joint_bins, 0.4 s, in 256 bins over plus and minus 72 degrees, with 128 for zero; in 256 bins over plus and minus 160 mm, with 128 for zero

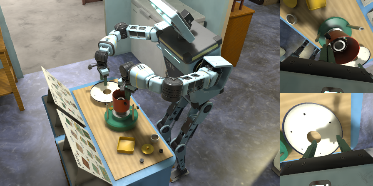R joints 98 56 -91 101 83 -82 45, 481 -314 111, 0 1 -100, 0 -100 -1, 65. L joints 120 20 -101 98 -79 82 -71, 454 45 225, 0 0 -100, 53 -85 0, 2. Torso joints 473. Base. Camera 937 1118 1247, -36 -68 -64, -89 45 2

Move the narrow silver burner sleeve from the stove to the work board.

138 111 129 132 134 120 148 139 140 128 134 123 140 138 123 0 127 128 128 128
